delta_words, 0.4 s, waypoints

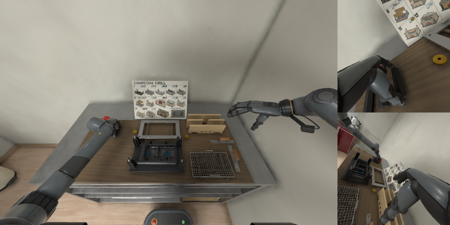R 334 391 336, -26 95 15, -82 -30 48, 96, tips 17 -13 122, 29 106 123, 6 107 125, -18 107 121. L -374 658 477, -1 100 0, 10 0 -99, 54, tips 16 1 124, 28 -94 126, 6 -44 71, -13 -40 62. Base. Head 0 45. Camera 694, 0 71 71, 100 0 0

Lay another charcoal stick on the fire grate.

R near 1 tipaway 0t500500500 L up 12 cw 1 close 14t501489502i499511501m500500496r500499496 B500500500 E500501
